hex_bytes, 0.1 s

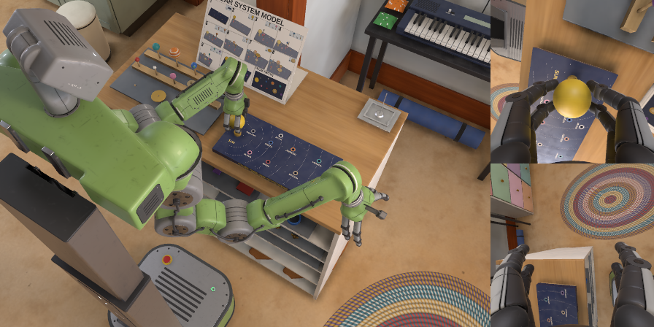R 298 1184 537, 42 91 4, -56 29 -78, 126, tips 18 -74 147, 18 74 147, -18 74 147, -18 -74 147. L -73 1307 964, 0 100 0, 28 0 96, 41, tips 18 28 146, 18 -28 146, -18 -28 146, -18 28 146. Base. Camera 2260, -3 85 52, 100 3 0

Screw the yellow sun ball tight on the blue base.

8008008008008008000008008008008008008008008008008008008007FF8017F4800800A83CB8800800800800800800800800800800800800800800800
